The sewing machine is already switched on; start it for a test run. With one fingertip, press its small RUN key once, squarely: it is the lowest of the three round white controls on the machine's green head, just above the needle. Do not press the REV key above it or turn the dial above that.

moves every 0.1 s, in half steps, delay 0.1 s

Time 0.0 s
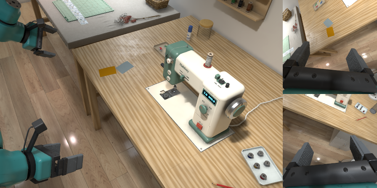C545 R454652339563554555577465447094 L415645464568560542501557418094

hold
R504504509
R514510523504502499500
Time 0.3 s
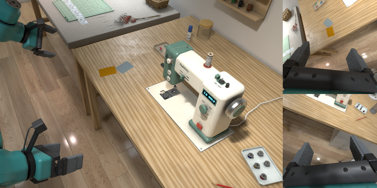C545 R455652339563554555577465447094 L415645464568560542501557418094

R526520544509504498500
R535530562511506498500
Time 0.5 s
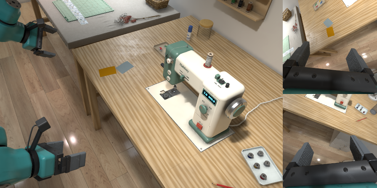C545 R457654343564552556576465445094 L415645464568560542501557418094

R542536576513506496500
R547536581513506496500
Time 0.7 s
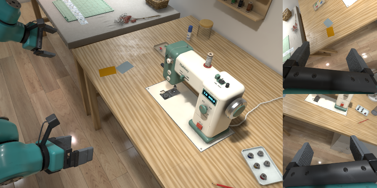C545 R461657350566549556574467442094 L415645464568560542501557418094

R549538583513506496500
R548538585515506497500
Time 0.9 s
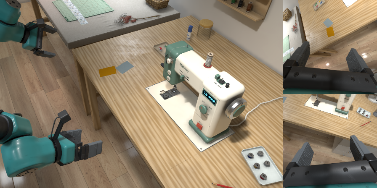C545 R466661359568546557573469439094 L415645464568560542501557418094

R549536583515506497500
R551536583515508497500
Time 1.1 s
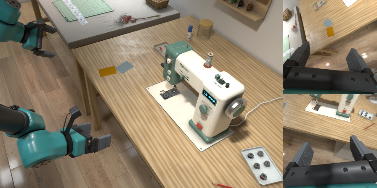C545 R472665368570542558571472435094 L415645464568560542501557418094

R551536583515508495500
R551534582513506494500
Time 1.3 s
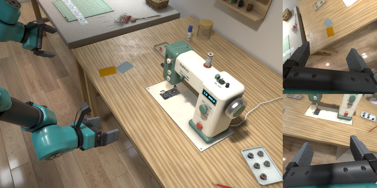C545 R477669377572538558568475432094 L415645464568560542501557418094

R553534580513506496500
R555534582515506497500
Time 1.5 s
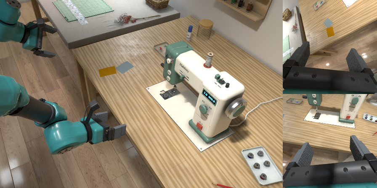C545 R483673386574534558567477429094 L415645464568560542501557418094

R555532582515506497500
R557530581513508496500
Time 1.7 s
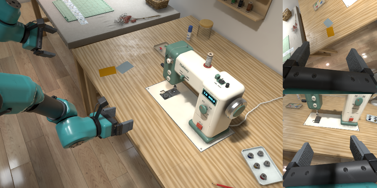C545 R489677395576530558565480426094 L415645464568560542501557418094

R560528579513508496500
R562528578515506495500
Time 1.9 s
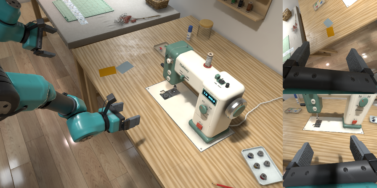C545 R496680404578526557562483423094 L415645464568560542501557418094

R564526576515506495500
R567524574515508497500
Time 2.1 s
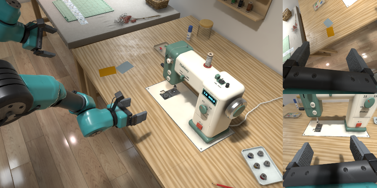C545 R503684412579521557560486421094 L415645464568560542501557418094

R569518573513508496500
R573518572513506496500
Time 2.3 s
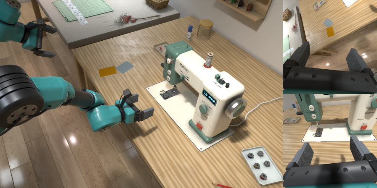C545 R510686420581517555558490419094 L415645464568560542501557418094

R575512566515506497500
R574510560515506497500
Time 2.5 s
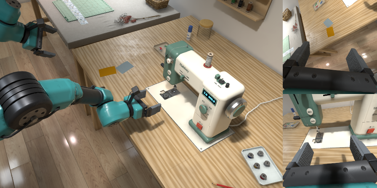C545 R518688428583514554556493417094 L415645464568560542501557418094

R569506552511506496500
R559504540509506496500
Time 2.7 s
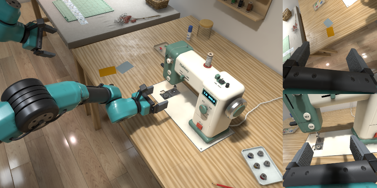C545 R526689435584510553554497416094 L415645464568560542501557418094

R544498527507504497500
R529498516504502499500
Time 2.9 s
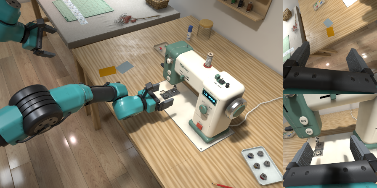C545 R532690439585507552552499414094 L415645464568560542501557418094

R517496507
R508500502502500500500
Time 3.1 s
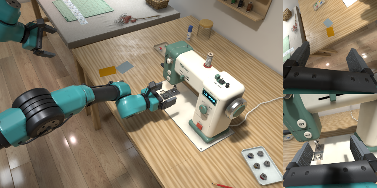C545 R534690440586506551551500414094 L415645464568560542501557418094

hold
hold
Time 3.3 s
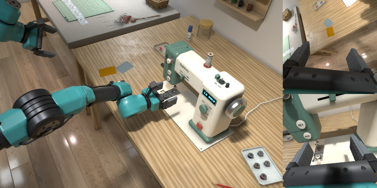C545 R535689440586506551552500414094 L415645464568560542501557418094

R500498500
R502498502
R505500507
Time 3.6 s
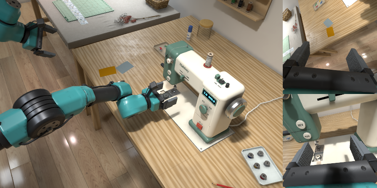C545 R535689440586506551552500414094 L415645464568560542501557418094

R506502509
R506502509
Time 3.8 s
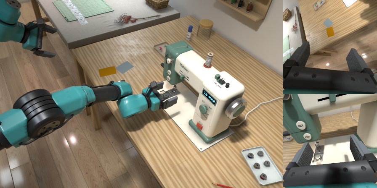C545 R536689441586506551551500414094 L415645464568560542501557418094

R506498509
R506498509
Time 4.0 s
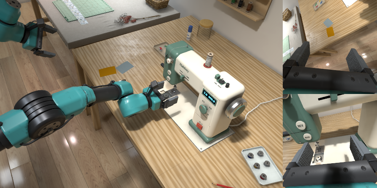C545 R536690442586506551552500414094 L415645464568560542501557418094

R504500509
R504502509
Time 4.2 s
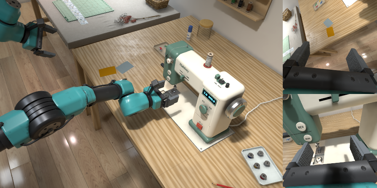C545 R537689443586506551552500414094 L415645464568560542501557418094

R504500509
R506498509
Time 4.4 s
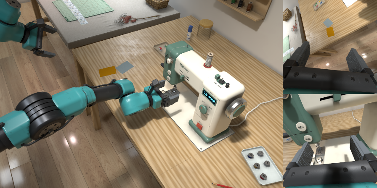C545 R537689444586506551551500414094 L415645464568560542501557418094

R506498509
R506502509
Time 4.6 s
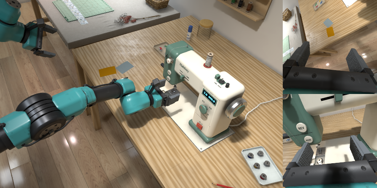C545 R538689445586506551552500414094 L415645464568560542501557418094

R506500509
R506500509
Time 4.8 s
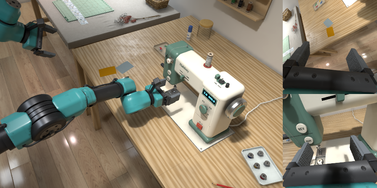C545 R539689446586506551552500414094 L415645464568560542501557418094

R507500507
R509500506
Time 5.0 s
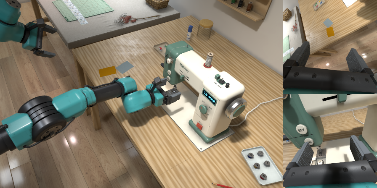C545 R539689447586506551552500414094 L415645464568560542501557418094

R509500506
R507502505498500500500
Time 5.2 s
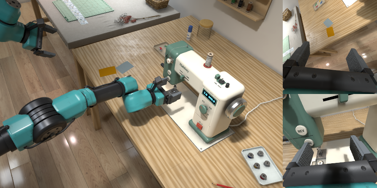C545 R540689448586506551551500414094 L415645464568560542501557418094

R507498504
R507500504
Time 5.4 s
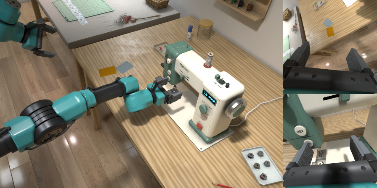C545 R541689448586506551551500414094 L415645464568560542501557418094

R507502504
R500500500
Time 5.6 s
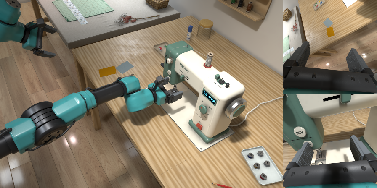C545 R542689449585506552552500414094 L415645464568560542501557418094

R499500494
L500500500
